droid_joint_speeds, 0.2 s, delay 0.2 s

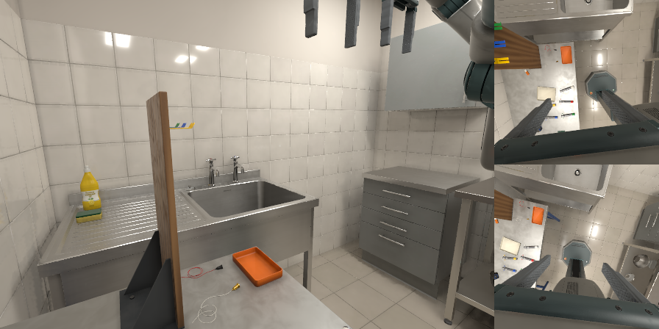R joints 142 10 -86 94 -38 97 -91, 359 54 697, 0 0 -100, 0 -100 0, 128. L joints 13 131 19 115 -39 99 -149, 330 407 653, 0 0 -100, 0 -100 0, 125. Torso joints 885. Camera -21 871 469, 82 -55 -18, -56 -83 -2

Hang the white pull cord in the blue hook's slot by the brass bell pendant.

[0.00, -0.01, 0.00, 0.00, 0.00, 0.00, 0.00, 0.00, 0.20, -0.25, -0.43, 0.32, -0.37, -0.19, 0.53, 0.12, 0.000]
